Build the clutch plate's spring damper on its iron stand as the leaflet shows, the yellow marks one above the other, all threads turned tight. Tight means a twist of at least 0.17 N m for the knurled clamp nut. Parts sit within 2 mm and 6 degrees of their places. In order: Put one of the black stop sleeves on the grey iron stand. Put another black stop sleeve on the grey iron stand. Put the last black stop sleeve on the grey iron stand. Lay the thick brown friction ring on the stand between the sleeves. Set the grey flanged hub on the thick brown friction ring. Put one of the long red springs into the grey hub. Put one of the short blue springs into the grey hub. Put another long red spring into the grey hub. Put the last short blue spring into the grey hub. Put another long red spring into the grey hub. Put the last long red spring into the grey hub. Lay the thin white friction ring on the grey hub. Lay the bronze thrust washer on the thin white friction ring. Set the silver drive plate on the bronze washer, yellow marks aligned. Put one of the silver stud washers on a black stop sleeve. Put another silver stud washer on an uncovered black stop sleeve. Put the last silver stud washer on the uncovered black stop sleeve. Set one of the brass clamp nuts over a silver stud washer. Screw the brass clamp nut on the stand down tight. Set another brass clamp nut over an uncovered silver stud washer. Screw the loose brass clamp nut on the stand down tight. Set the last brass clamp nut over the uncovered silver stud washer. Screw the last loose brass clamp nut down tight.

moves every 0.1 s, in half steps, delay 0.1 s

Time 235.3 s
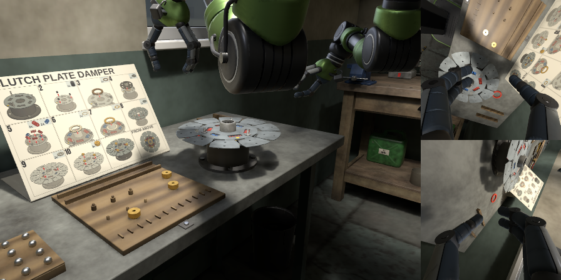C519 R573547522417552482461421454026t500477646i512521647m488521647e603511438 L477517439500600501406499534061t500539646i512462647m488461647e518508365

L470572463498482499500t500488500i500512500m500512500
L488616483497482500500t500497500i500502500m500502500
L495634493499482502500t500494498i500504499m500505499
L500640497500482503500t500499500i500501500m500501500
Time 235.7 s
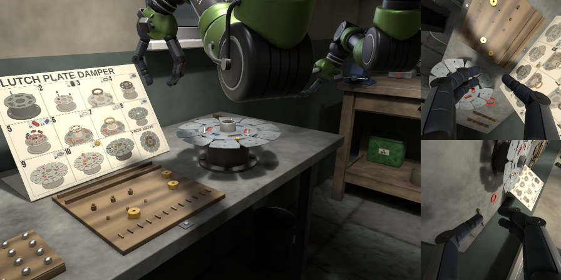C519 R573547522417552482461421453026t500477646i512521647m488521647e603511438 L472528433500600500403500524040t500529646i512472647m488471647e519510359

L500640497502482501500t500495499i500504499m500504499
L501642496502484501500t500499500i500502500m500502500
L499640494500488500500t500498500m500502500
L499640494500492500500t500501501
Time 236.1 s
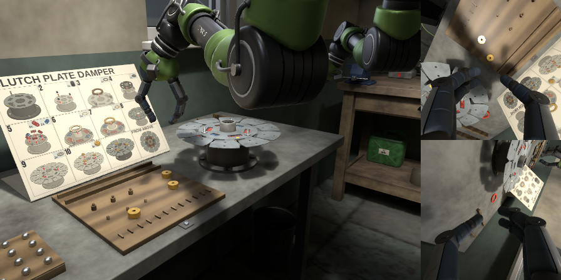C519 R573547522417552482461421454026t500477646i512521647m488521647e603511438 L471550434500600500401500515033t500525645i512475646m488474646e521511353

L500634497t500498500i500501500m500501500
L500616497t500501500
L501590498
L502556497
